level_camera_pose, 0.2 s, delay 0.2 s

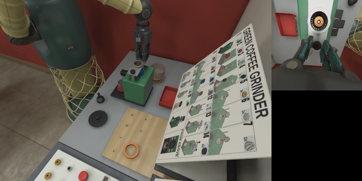R 29 463 677, 0 100 1, -81 0 58, 33. Camera 1491, -1 75 66, 100 2 0
R507616419500600501419500558033

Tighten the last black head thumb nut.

R507613419501600500412500547033
